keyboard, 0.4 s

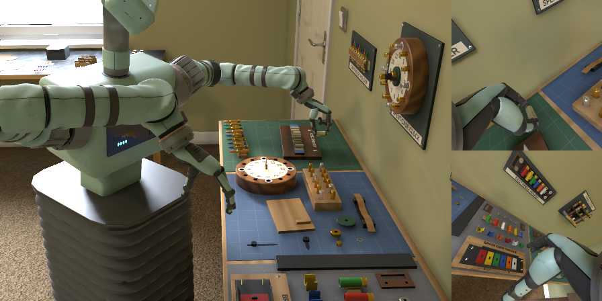R -36 477 805, 0 100 0, 87 -1 -48, 81, tips 13 -10 103, 18 89 104, 3 90 105. L 310 642 1513, -1 95 -31, -100 0 4, 9, tips 13 -24 104, 13 -54 105, 5 -37 56. Base. Camera 753, 0 42 91, 100 1 0

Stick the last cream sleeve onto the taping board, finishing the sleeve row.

L> a24 w106 x9
